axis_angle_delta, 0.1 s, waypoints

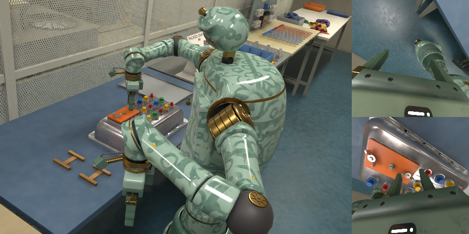R 365 -297 136, -2 0 -100, 18 -98 0, 46. L 294 382 211, 0 0 -100, 0 -100 0, 110. Base. Camera 280 1041 839, -8 -87 -48, -99 1 15

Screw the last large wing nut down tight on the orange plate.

right position: -0.5 0.7 0.0; rotation: -0.17 -0.28 -0.94 0.8
left position: 0.0 0.0 0.0; rotation: -0.64 -0.76 -0.09 0.2
base: 0.0 0.0 0.0
